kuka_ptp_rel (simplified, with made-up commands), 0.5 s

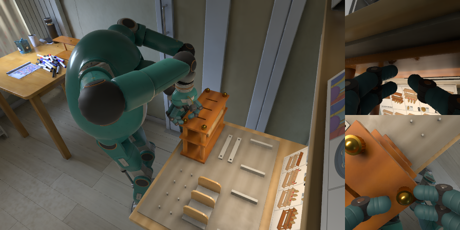R joints 116 92 -97 133 -71 78 37, 317 -262 194, 1 2 -100, -91 -41 -1, 24, tips 0 -21 129, 12 20 131, -12 20 130. L joints 74 20 -84 114 -164 62 160, 360 -184 43, 47 -64 -61, 80 60 0, 12, tips 0 15 145, 12 -14 147, -12 -14 147. Torso joints 484. Base. Camera 323 -867 753, -6 75 -66, 100 4 -5

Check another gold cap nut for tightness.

R: PTP_REL {A1 0.65, A2 -0.31, A3 -2.23, A4 0.38, A5 -1.03, A6 -1.37, A7 -5.42}
L: GRIP(16.2)
